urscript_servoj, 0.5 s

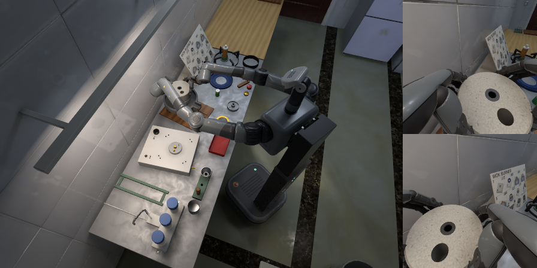R joints 83 3 -53 37 -139 61 -92, 715 199 1040, 13 49 -86, 90 -42 -10, 96, tips -2 -6 120, 30 115 118, 6 104 124, -17 100 121. L joints 67 51 -49 46 109 -65 0, 743 291 1042, -20 -53 -82, -97 20 11, 96, tips 0 5 121, 30 -116 119, 6 -105 124, -17 -100 121. Torso joints 705. Base. Camera -273 815 2293, 42 -32 -85, -60 -80 0
servoj([1.4573, 0.0511, -0.9226, 0.6419, -2.4200, 1.0561, -1.6015]) # right
rq_move(0) # right
set_thumb([-0.002, -0.006, 0.120]) # right
set_index([0.030, 0.115, 0.118]) # right
set_middle([0.006, 0.104, 0.124]) # right
set_ring([-0.017, 0.100, 0.121]) # right
servoj([1.1728, 0.8941, -0.8607, 0.8079, 1.8984, -1.1326, 0.0026]) # left
rq_move(0) # left
set_thumb([0.000, 0.005, 0.121]) # left
set_index([0.030, -0.116, 0.119]) # left
set_middle([0.006, -0.105, 0.124]) # left
set_ring([-0.017, -0.100, 0.121]) # left
set_torso([0.705])
set_base([0.000, 0.000, 0.0000])

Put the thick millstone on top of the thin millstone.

servoj([1.4732, 0.0378, -0.9245, 0.6522, -2.4217, 1.0571, -1.5783]) # right
rq_move(32) # right
set_thumb([0.015, 0.018, 0.124]) # right
set_index([0.029, 0.093, 0.125]) # right
set_middle([0.006, 0.089, 0.124]) # right
set_ring([-0.018, 0.101, 0.121]) # right
servoj([1.1657, 0.8970, -0.8516, 0.8612, 1.9200, -1.1403, -0.0084]) # left
rq_move(33) # left
set_thumb([0.015, -0.017, 0.124]) # left
set_index([0.028, -0.093, 0.126]) # left
set_middle([0.006, -0.090, 0.125]) # left
set_ring([-0.018, -0.100, 0.121]) # left
set_torso([0.706])
set_base([0.000, 0.000, -0.0001])
